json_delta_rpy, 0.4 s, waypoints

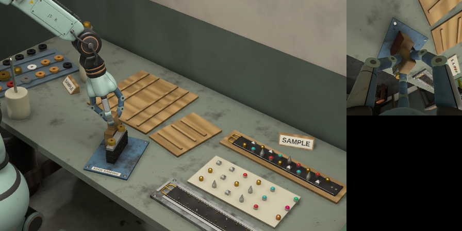R 253 -230 109, 7 -27 -96, 32 -91 28, 26, tips 0 -15 145, 23 9 146, -22 9 146. Base. Camera -756 -1235 1133, 65 49 -58, 62 -78 2

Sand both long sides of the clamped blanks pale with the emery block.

{"arm": {"position": {"x": 37.9, "y": 27.4, "z": 36.3}, "rotation": {"roll": 7.3, "pitch": 2.4, "yaw": 0.0}, "grip": 0.08, "thumb": {"thumb_x": 0.0, "thumb_y": 3.7, "thumb_z": -1.7}, "index": {"index_x": -35.9, "index_y": -4.2, "index_z": -19.0}, "middle": {"middle_x": 36.0, "middle_y": -7.9, "middle_z": -21.0}}, "base": {"forward": -0.1, "left": 0.1, "turn_left": 0.0}}
